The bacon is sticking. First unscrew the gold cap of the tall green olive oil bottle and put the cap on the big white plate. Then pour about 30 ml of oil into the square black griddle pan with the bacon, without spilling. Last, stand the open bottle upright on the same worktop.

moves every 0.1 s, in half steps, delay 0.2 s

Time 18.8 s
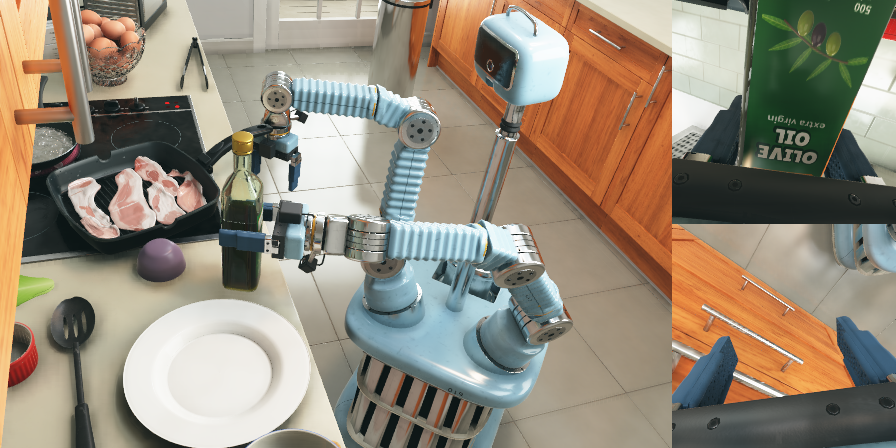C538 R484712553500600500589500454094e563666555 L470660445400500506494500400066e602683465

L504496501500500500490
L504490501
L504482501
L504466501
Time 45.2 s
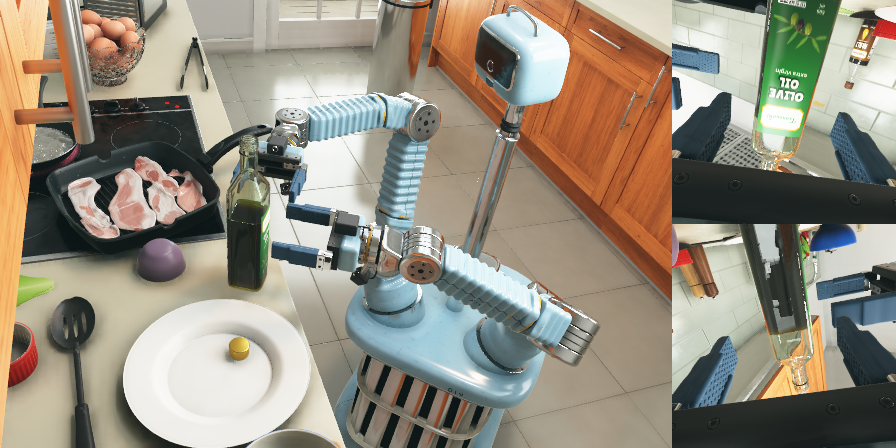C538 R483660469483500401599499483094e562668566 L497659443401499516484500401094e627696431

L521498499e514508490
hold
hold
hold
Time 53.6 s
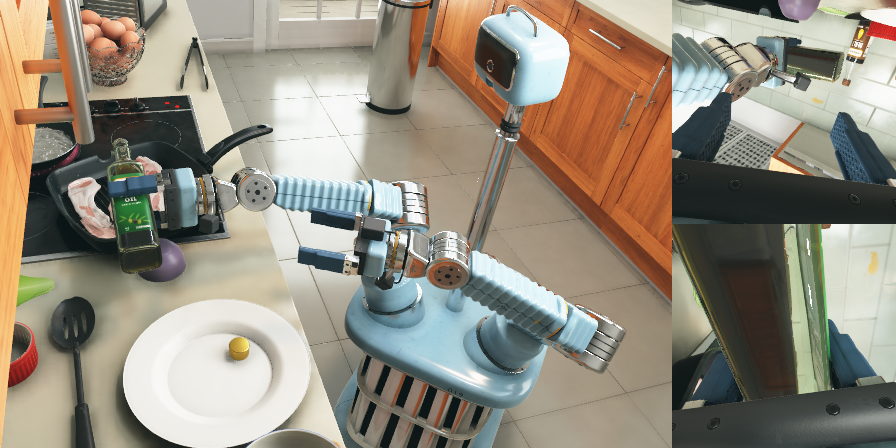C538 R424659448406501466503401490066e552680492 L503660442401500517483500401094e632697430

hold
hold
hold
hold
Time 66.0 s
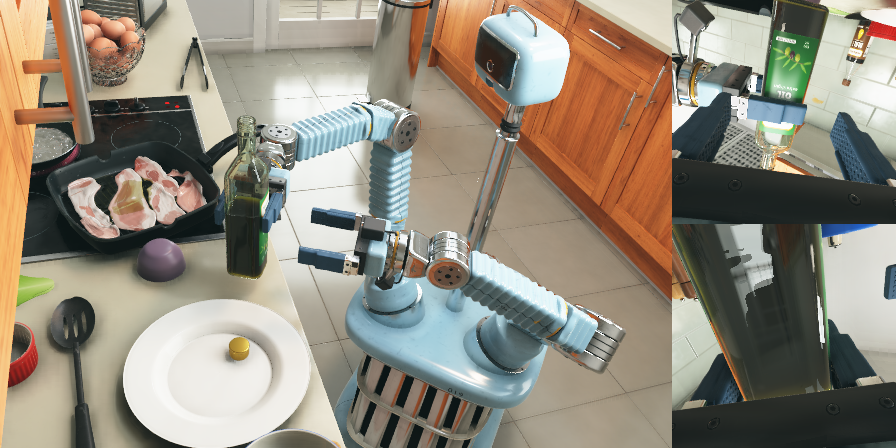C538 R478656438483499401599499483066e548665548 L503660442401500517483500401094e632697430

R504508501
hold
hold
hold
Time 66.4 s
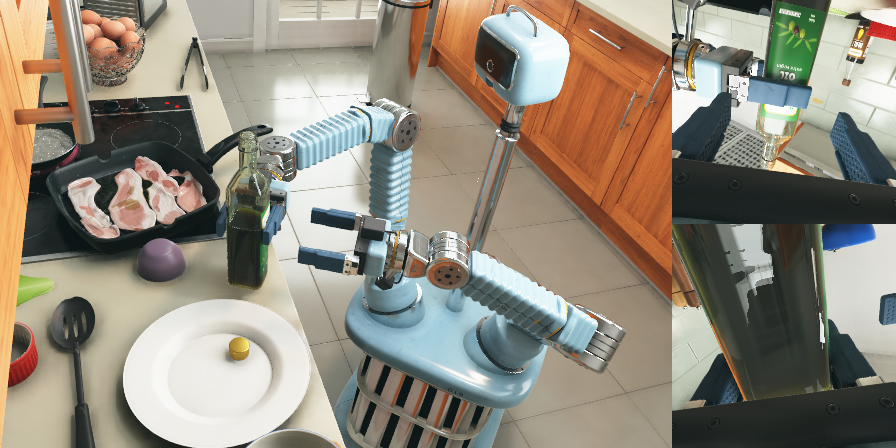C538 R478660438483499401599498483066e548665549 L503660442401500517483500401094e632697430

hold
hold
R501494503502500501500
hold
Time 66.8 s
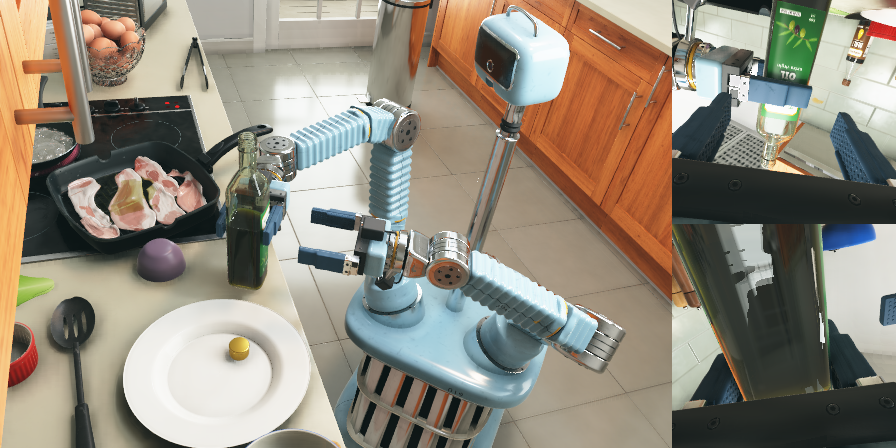C538 R478659438483499402598498483066e548665549 L503660442401500517483500401094e632697430

hold
R504494501
hold
R504496501
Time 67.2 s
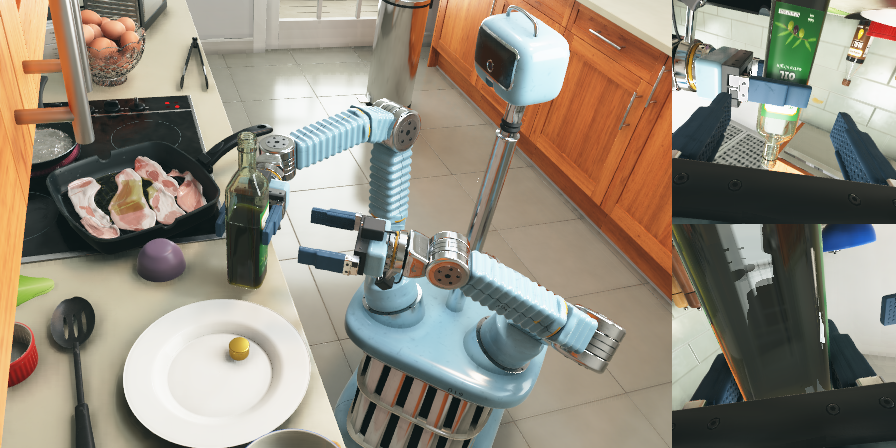C538 R478659438483500401598499483066e548665549 L503660442401500517483500401094e632697430

R504500501
R504502501
R504502501
R501502503
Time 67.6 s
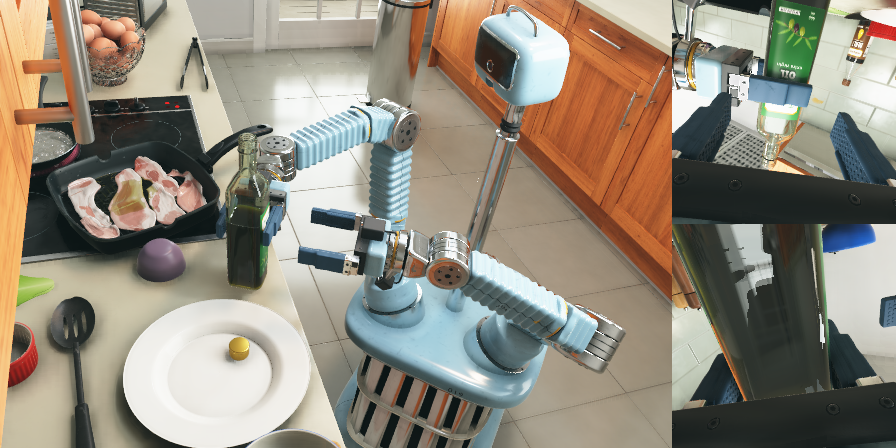C538 R478660438483500401598499483066e549665549 L503660442401500517483500401094e632697430

R501502503
R501504503
R502494501
hold
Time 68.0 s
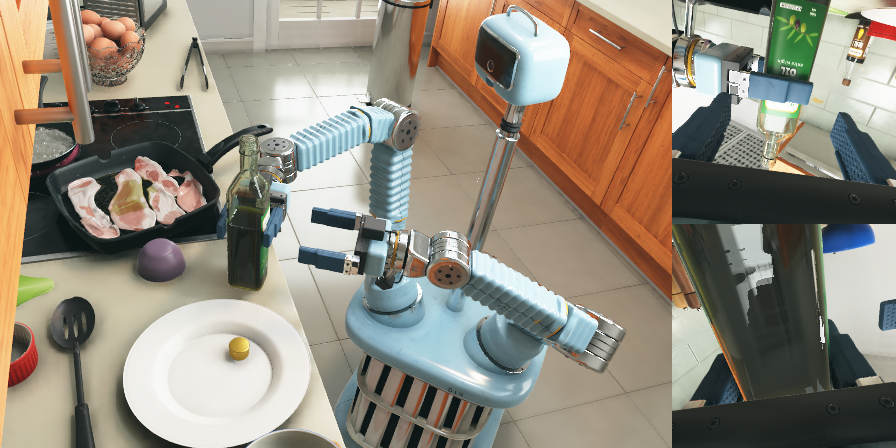C538 R478661438483499401599499483066e548665549 L503659442401500517483500401094e632697430

hold
hold
hold
hold
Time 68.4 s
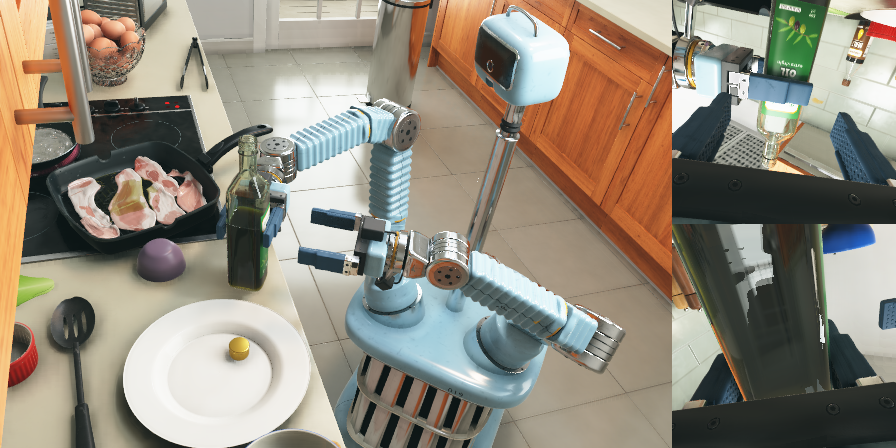C538 R478661438483500401598499483066e548665549 L503660442401500517483500401094e632697430

R501496503500500500528
hold
hold
hold
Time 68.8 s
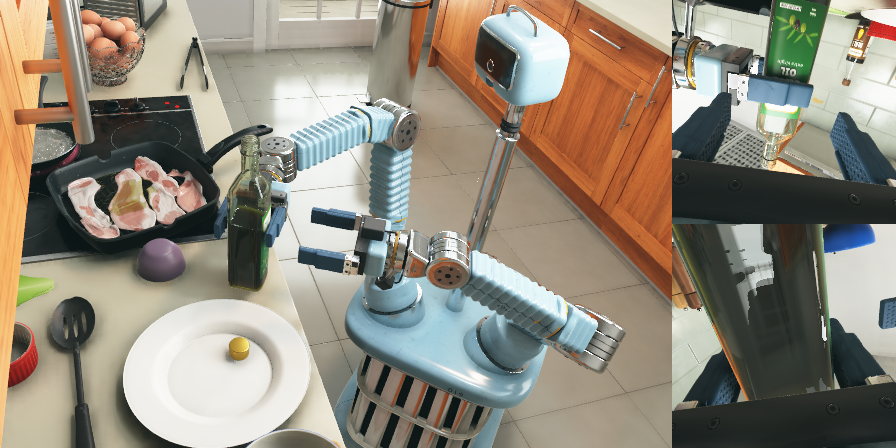C538 R478660438483500401599499483089e548665549 L503659442401500517483500401094e632697430

R503498509
R505498523
R509498543
R512496565
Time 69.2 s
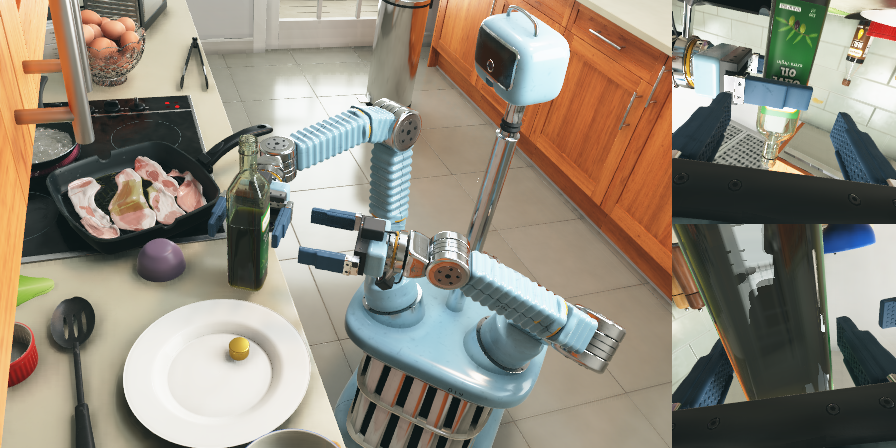C538 R478661440483500402598499483094e550665549 L503660442401500517483500401094e632697430

R517496583
R517496590
R516498587e551504510
R514496580e542506507
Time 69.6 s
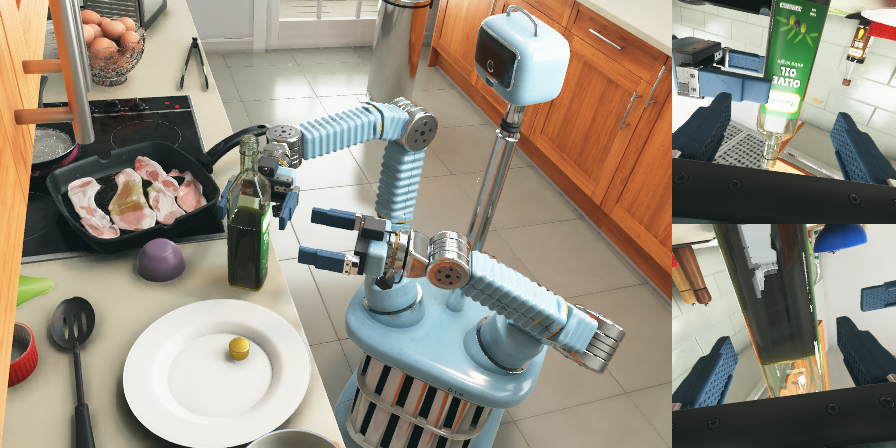C538 R481661455482500402598499482094e561665552 L503660442401500517483500401094e632697430

R510498564e532506506
R508498545e517504506
R505498525
hold
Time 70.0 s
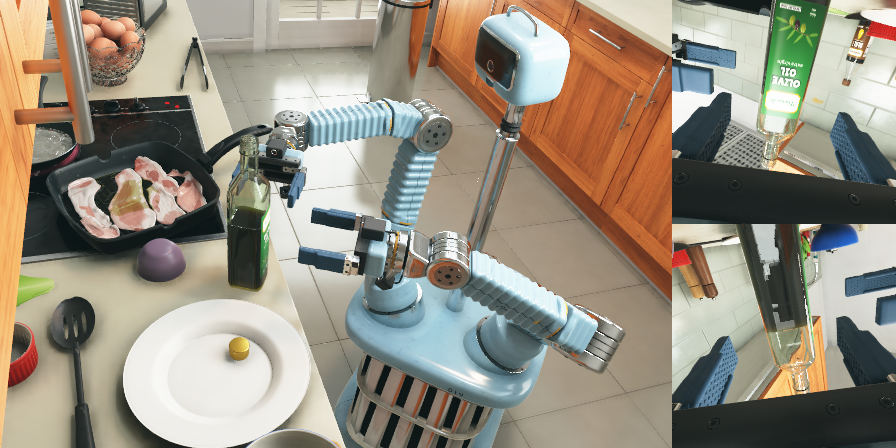C538 R483661468483500402598499483094e568666554 L503660442401500517483500401094e632697430

hold
hold
hold
hold
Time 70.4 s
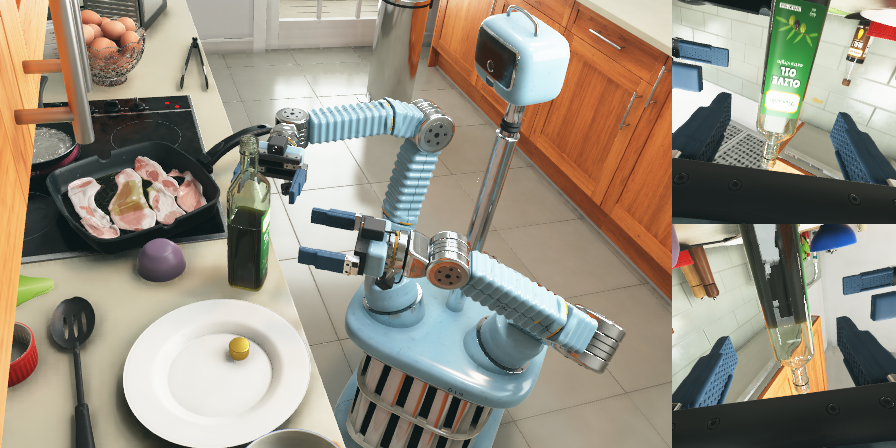C538 R483661469483500402598499483094e569666554 L503660442401500517483500401094e632697430

hold
hold
hold
hold
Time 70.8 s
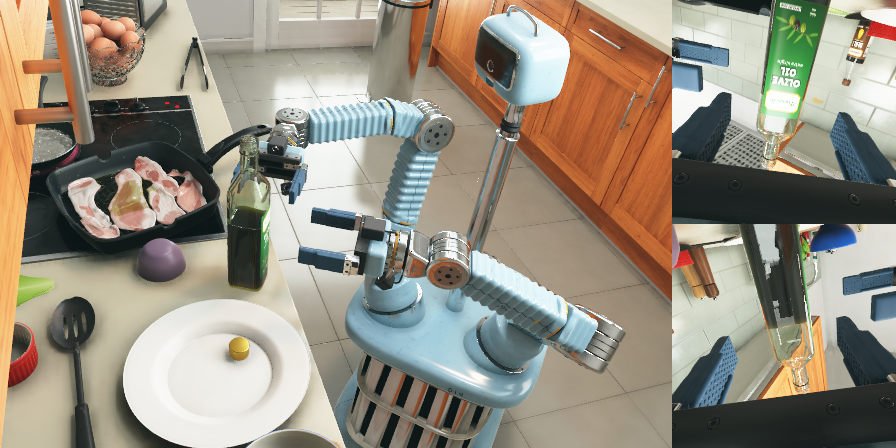C538 R483661469483500402598499483094e569666554 L503660442401500517483500401094e632697430

hold
hold
hold
hold
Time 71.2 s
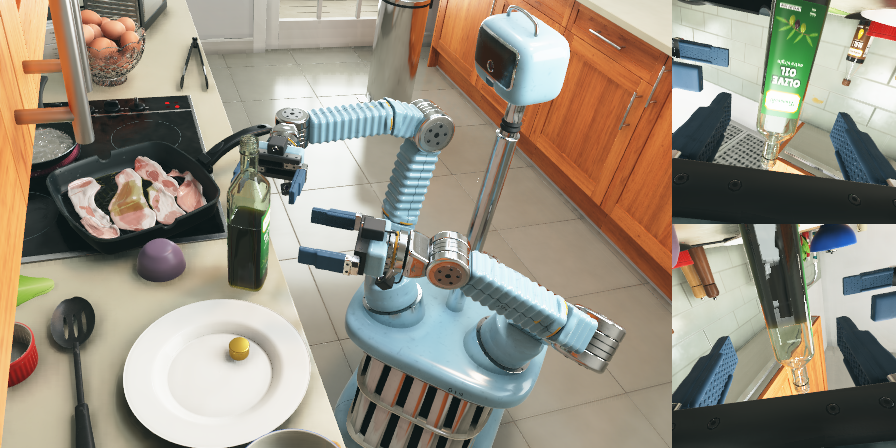C538 R483661469483500402598499483094e569666554 L503660442401500517483500401094e632697430

hold
hold
hold
hold
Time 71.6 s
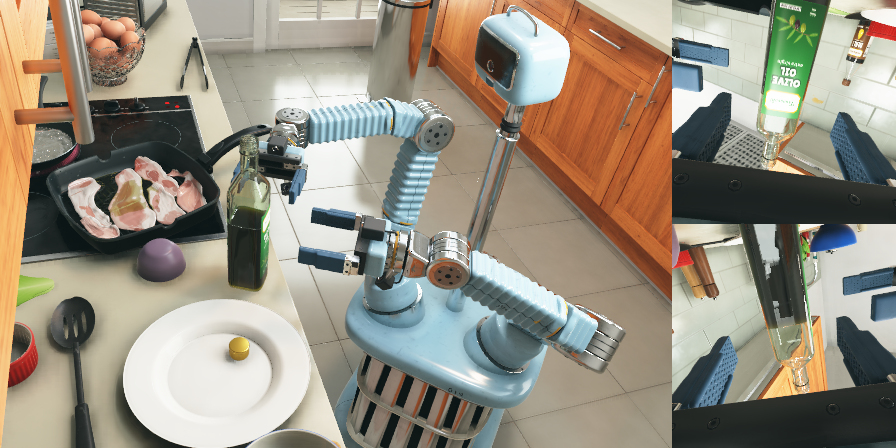C538 R483661469483500402598499483094e569666554 L503660442401500517483500401094e632697430

hold
hold
hold
hold
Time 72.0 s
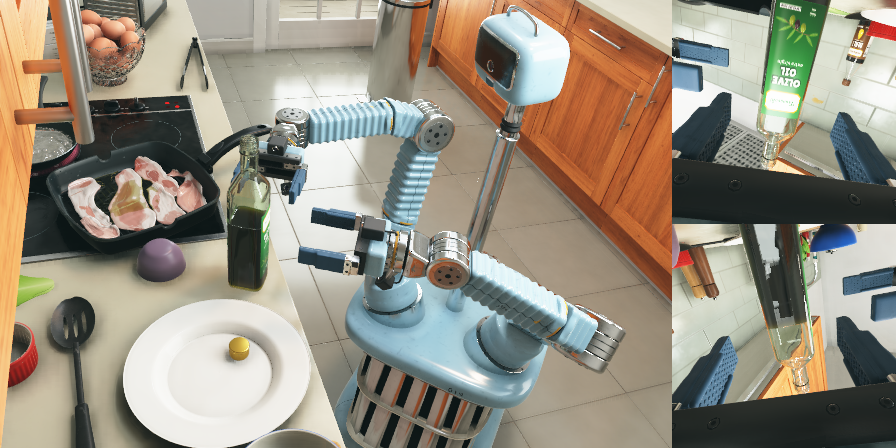C538 R483661469483500402598499483094e569666554 L503660442401500517483500401094e632697430

hold
hold
hold
hold
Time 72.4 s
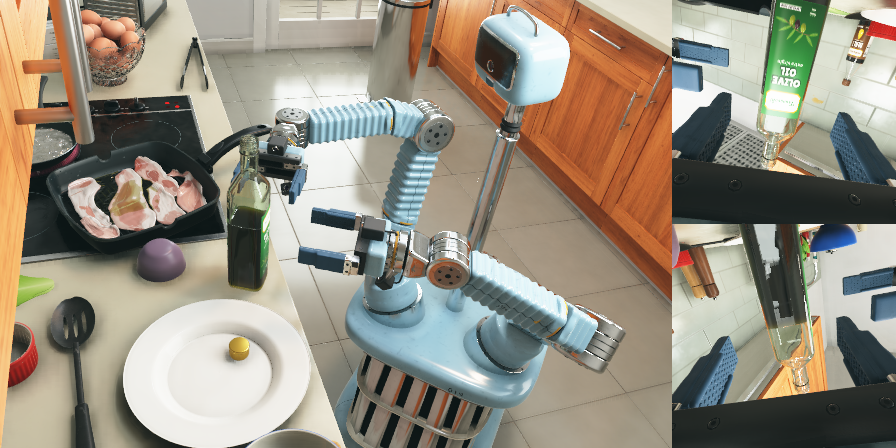C538 R483661469483500402598499483094e569666554 L503660442401500517483500401094e632697430

hold
hold
hold
hold
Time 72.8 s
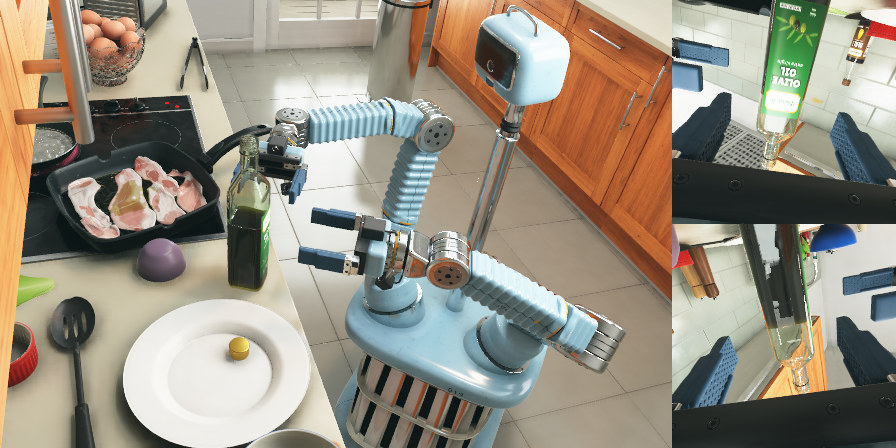C538 R483661469483500402598499483094e569666554 L503660442401500517483500401094e632697430

hold
hold
hold
hold
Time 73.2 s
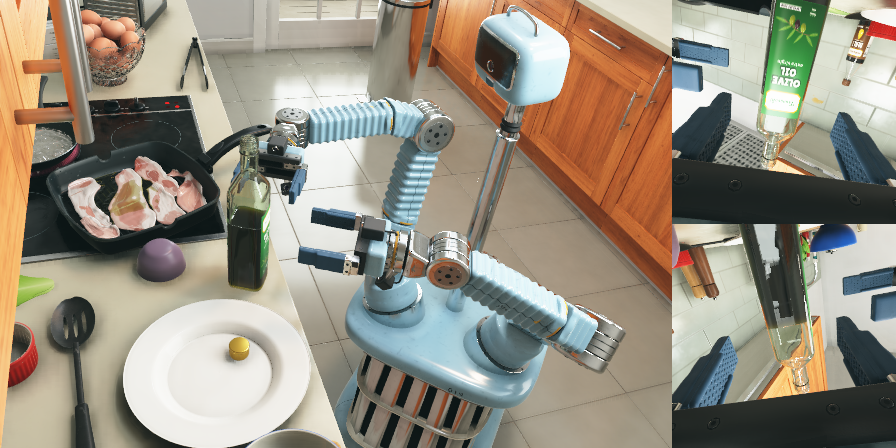C538 R483661469483500402598499483094e569666554 L503660442401500517483500401094e632697430

hold
hold
hold
hold
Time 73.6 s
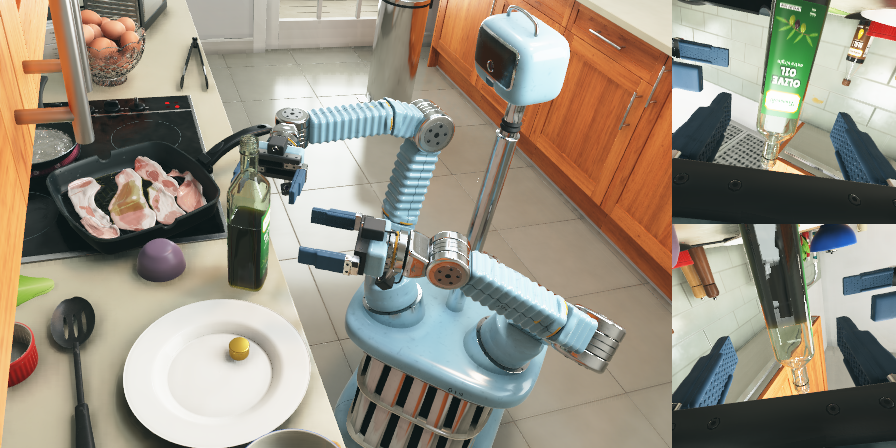C538 R483661469483500402598499483094e569666554 L503660442401500517483500401094e632697430

hold
hold
hold
hold
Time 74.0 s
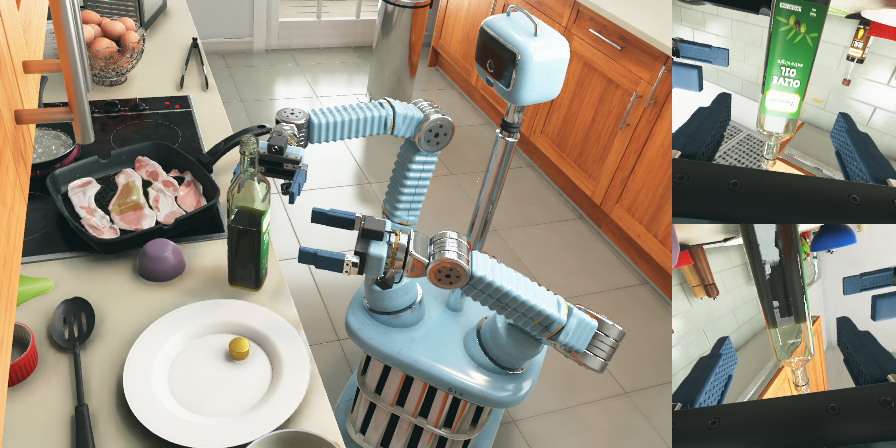C538 R483661469483500402598499483094e569666554 L503660442401500517483500401094e632697430

hold
hold
hold
hold
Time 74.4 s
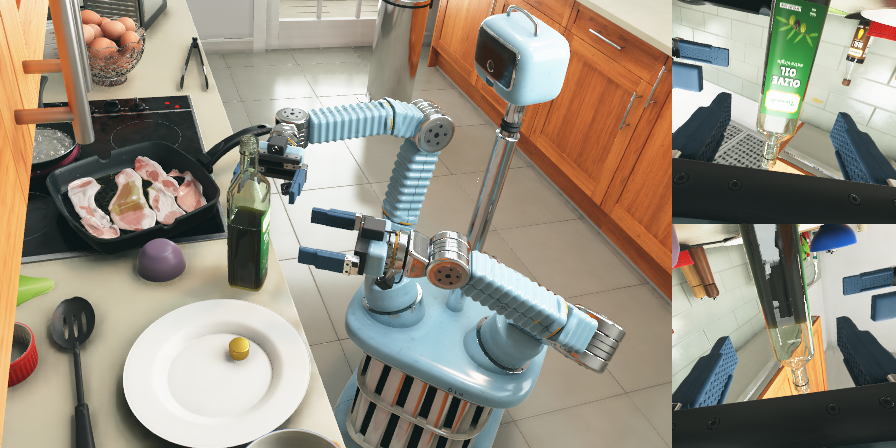C538 R483661469483500402598499483094e569666554 L503660442401500517483500401094e632697430

hold
hold
hold
hold
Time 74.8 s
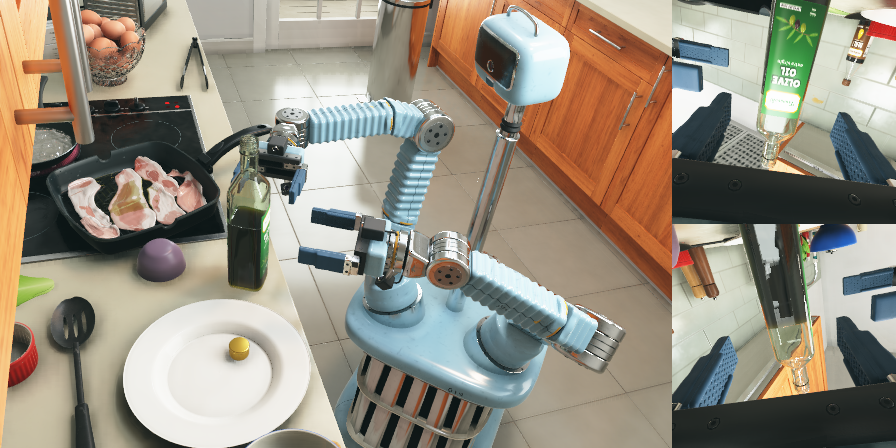C538 R483661469483500402598499483094e569666554 L503660442401500517483500401094e632697430

hold
hold
hold
hold
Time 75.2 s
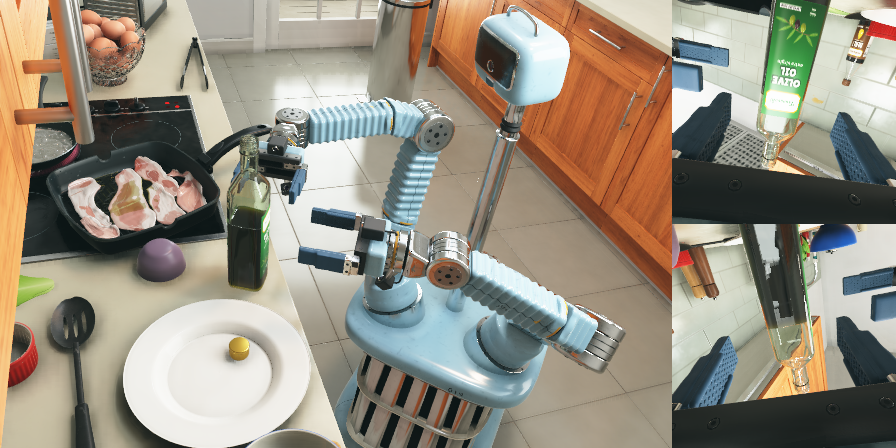C538 R483661469483500402598499483094e569666554 L503660442401500517483500401094e632697430

hold
hold
hold
hold
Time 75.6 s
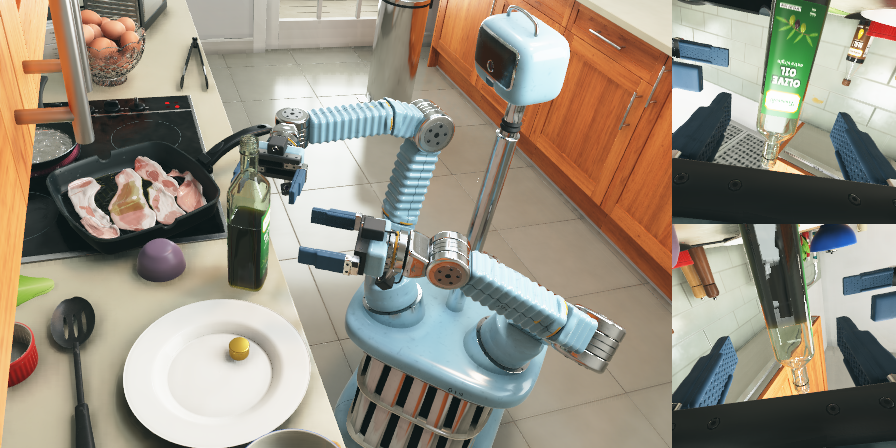C538 R483661469483500402598499483094e569666554 L503660442401500517483500401094e632697430

hold
hold
hold
hold
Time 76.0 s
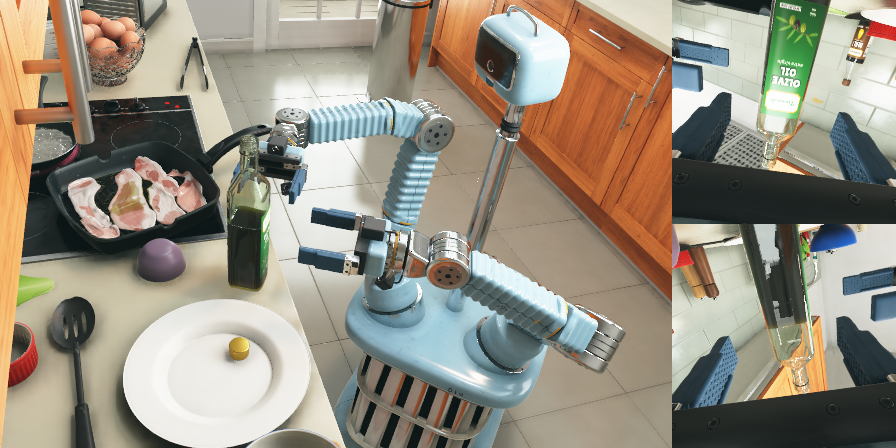C538 R483661469483500402598499483094e569666554 L503660442401500517483500401094e632697430

hold
hold
hold
hold
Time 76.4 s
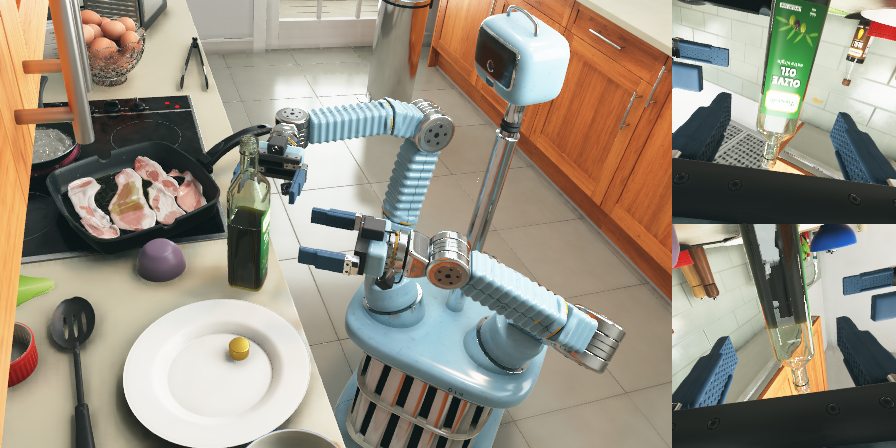C538 R483661469483500402598499483094e569666554 L503660442401500517483500401094e632697430

hold
hold
hold
hold
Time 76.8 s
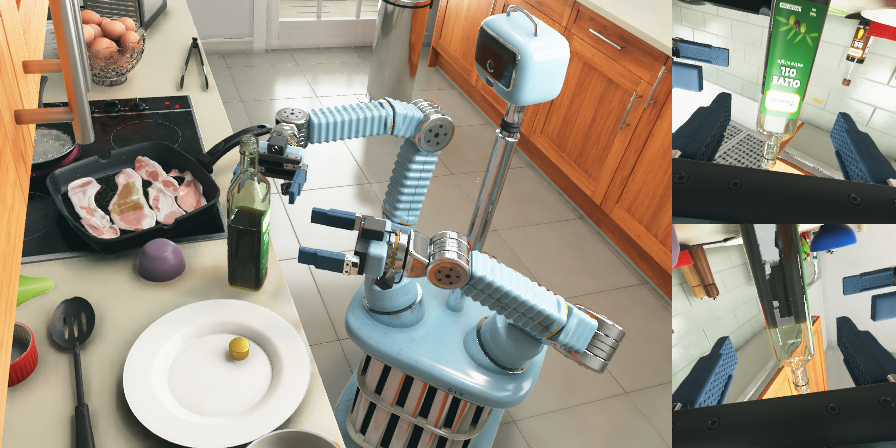C538 R483661469483500402598499483094e569666554 L503660442401500517483500401094e632697430

hold
hold
hold
hold
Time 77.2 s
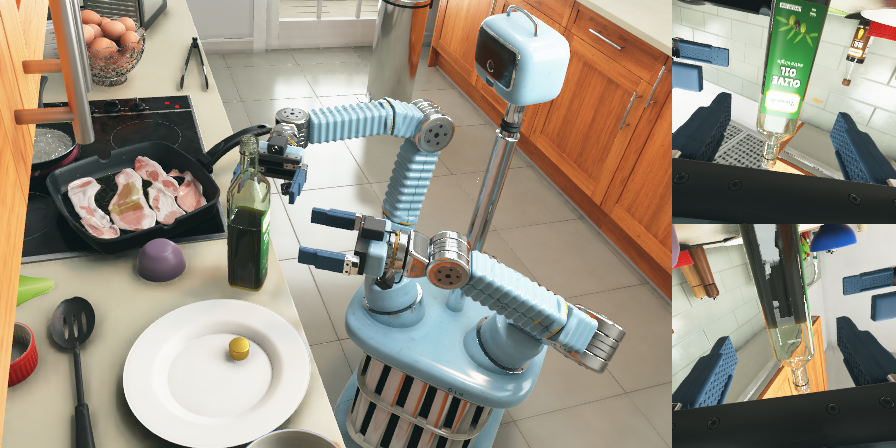C538 R483661469483500402598499483094e569666554 L503660442401500517483500401094e632697430

done
